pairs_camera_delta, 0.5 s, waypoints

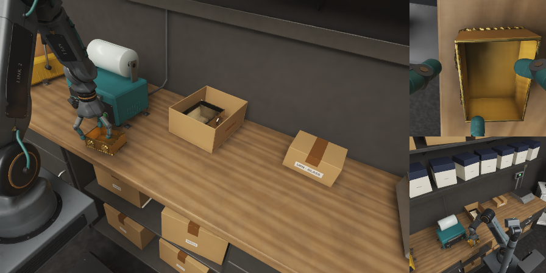R -423 -17 933, -6 80 60, 78 -34 52, 88, tips 0 -52 147, 45 26 147, -45 26 146. Camera 1557, 10 -78 -61

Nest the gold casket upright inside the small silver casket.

position x=-4 y=+29 z=+21 grip=+15 thumb thumb_x=+0 thumb_y=-9 thumb_z=+0 index index_x=+7 index_y=+4 index_z=+0 middle middle_x=-8 middle_y=+4 middle_z=+0
